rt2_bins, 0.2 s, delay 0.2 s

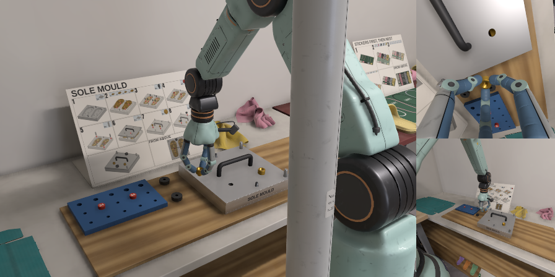R 480 -15 102, 0 1 -100, -56 83 0, 16, tips 0 -16 146, 13 8 146, -15 8 146. Base. Camera -297 527 657, 73 -53 -44, -58 -82 3

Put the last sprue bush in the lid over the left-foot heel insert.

0 116 109 122 128 129 124 252 128 128 128 128 128 128 128 128 128 128 128 128
